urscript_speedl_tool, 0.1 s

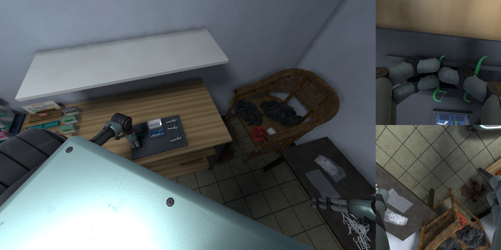R 555 625 7, 0 100 0, -91 0 41, 126, tips 0 -75 146, 12 74 147, -12 74 147. L -312 800 373, 0 100 0, -33 0 94, 0, tips 0 9 130, 12 -7 131, -12 -7 132. Base. Head 24 58. Camera 819, 0 85 53, 100 0 0

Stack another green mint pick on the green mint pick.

speedl(in_tool([0.000, 0.000, 0.000, 0.00, 0.00, 0.00]), a=5) # right
rq_move(0) # right
set_thumb([0.000, 0.000, 0.000]) # right
set_index([0.000, 0.000, 0.000]) # right
set_middle([0.000, 0.000, 0.000]) # right
speedl(in_tool([-0.014, 0.003, -0.092, 0.00, 0.00, 0.00]), a=5) # left
rq_move(255) # left
set_thumb([0.000, 0.000, 0.000]) # left
set_index([0.000, 0.000, 0.000]) # left
set_middle([0.000, 0.000, 0.000]) # left
set_base([0.000, 0.000, 0.00])
set_head([0.00, 0.00])
